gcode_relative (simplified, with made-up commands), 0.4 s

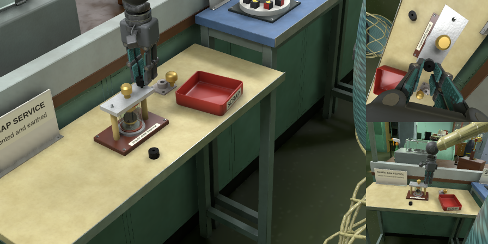R 706 39 142, 0 1 -100, 100 -3 0, 24. Base. Camera 11 1174 918, 38 -72 -58, -90 -43 -6

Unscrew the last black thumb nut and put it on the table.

G91 G1 X0.2 Y0.0 Z1.7 A0.0 B0.0 C1.1 S0.3
